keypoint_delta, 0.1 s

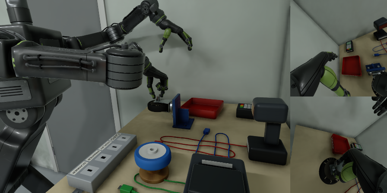R 38 223 780, 0 100 0, 91 0 43, 11, tips 15 29 124, 15 65 126, 6 44 74, -10 40 66, -22 39 60. L 136 38 861, 0 100 -1, -100 0 7, 96, tips 15 19 119, 21 -113 120, 4 -113 122, -13 -114 118, -28 -111 98. Base. Camera 351, -2 28 96, 100 8 0

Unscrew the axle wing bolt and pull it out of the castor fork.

R500504500505500501495500500t500500501i500500500m500500500r500500500l500500500 L500500500500500500500500500t500500500i500500500m500500500r500500500l500500500 B500500500
